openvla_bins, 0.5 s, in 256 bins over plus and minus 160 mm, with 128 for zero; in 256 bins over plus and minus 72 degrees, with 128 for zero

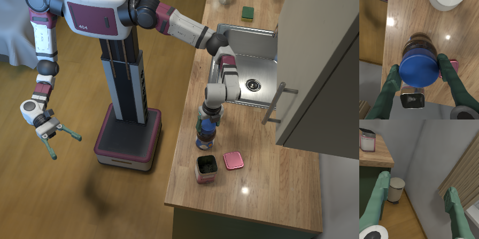R -421 101 1192, 73 65 -20, -65 57 -50, 98. L 112 21 1275, -4 53 85, 93 -28 22, 64. Camera 2162, 3 -52 -85

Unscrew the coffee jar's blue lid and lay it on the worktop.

128 128 128 128 128 128 249 103 130 92 128 131 133 140
